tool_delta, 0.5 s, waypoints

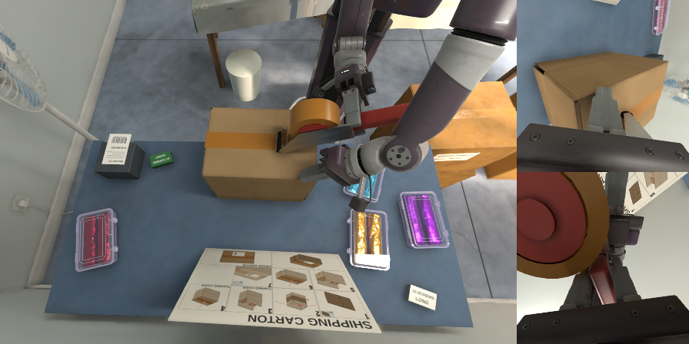R 197 459 270, -6 -1 -100, 55 83 -4, 29. L 106 573 199, -66 75 6, -73 -65 22, 0. Base. Camera 825, -2 94 34, 100 2 0

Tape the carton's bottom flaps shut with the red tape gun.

R449563500499500485471 L499496505501500501501 B500500500
